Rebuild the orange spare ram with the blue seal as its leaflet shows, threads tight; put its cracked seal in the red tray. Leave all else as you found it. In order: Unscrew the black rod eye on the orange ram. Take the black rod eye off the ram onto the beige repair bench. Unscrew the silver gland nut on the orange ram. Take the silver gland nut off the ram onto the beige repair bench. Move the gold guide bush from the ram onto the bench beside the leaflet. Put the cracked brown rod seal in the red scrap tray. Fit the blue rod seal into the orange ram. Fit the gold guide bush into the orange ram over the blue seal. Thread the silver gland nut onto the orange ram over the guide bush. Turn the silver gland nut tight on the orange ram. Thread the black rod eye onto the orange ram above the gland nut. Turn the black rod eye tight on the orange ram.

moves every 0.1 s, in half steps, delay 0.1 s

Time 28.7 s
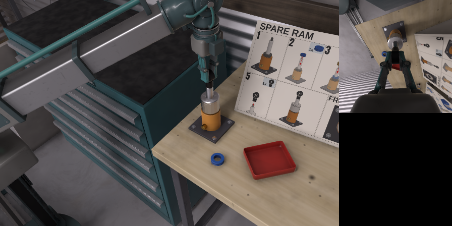C545 R511636422500600500576500565016e488586417

R500500500500348500500
R500500500500348500500
R500500500500348500500
R500500500500350500500
R500500500500350500500
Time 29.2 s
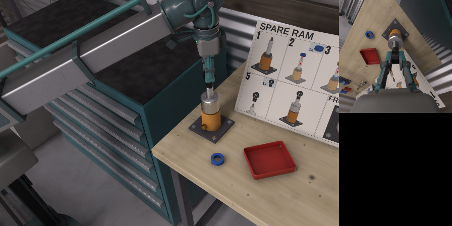C545 R511636422500600500482500598016e488586417

R500500500500348500500
R499500499500348500500
R499500499500348500500
R499500499500348500500
R500500500500348500500
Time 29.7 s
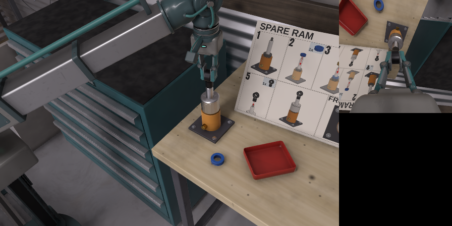C545 R511636422500600500406500534016e488586417

R501500499500350500500
R501500499500350500500
R501500499500350500500
R501500499500348500500
R501500499500348500500
